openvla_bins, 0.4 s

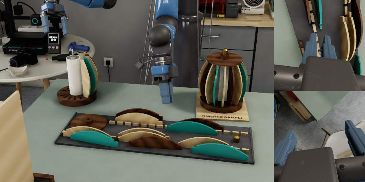R -367 -274 1787, 16 98 -10, -67 4 -74, 94. L 106 31 1357, 13 99 10, -53 15 -84, 13. Base. Camera 1593, -2 -90 -43

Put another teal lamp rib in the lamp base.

128 128 128 128 128 128 255 185 152 106 169 84 130 35 128 128 128
